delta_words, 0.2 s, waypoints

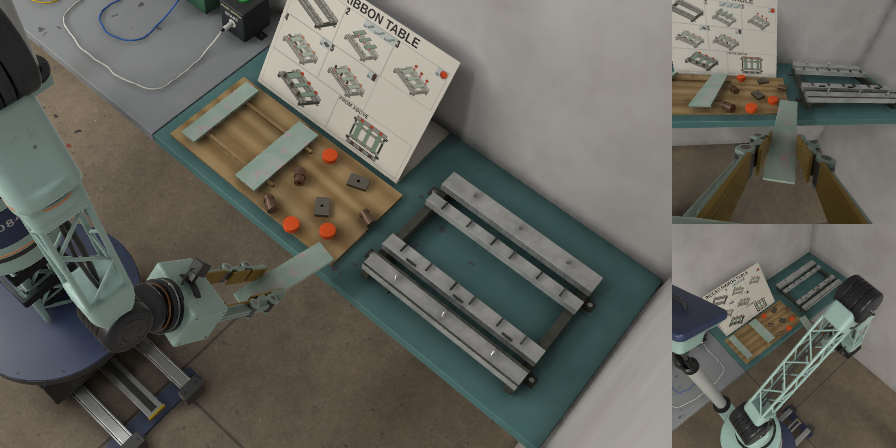R -76 1273 617, 61 64 47, 60 1 -80, 48. Base. Camera 1349, 4 86 51, 100 -5 0

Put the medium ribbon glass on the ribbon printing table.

R right 0 tipaway 0 close 13 B551500499
